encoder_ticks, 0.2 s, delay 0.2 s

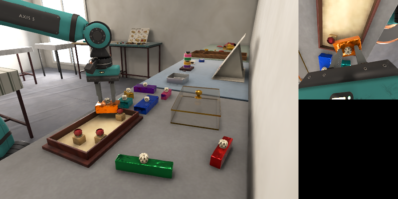R joints -41 -21 127 0 73 -80, 347 244 882, 2 1 -100, -86 -51 -2, 38. Camera 807 -220 1137, -47 79 -38, 86 51 -1
1585,1810,3490,2045,2877,1137,38

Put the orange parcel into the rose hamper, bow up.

1586,1810,3487,2046,2881,1136,0
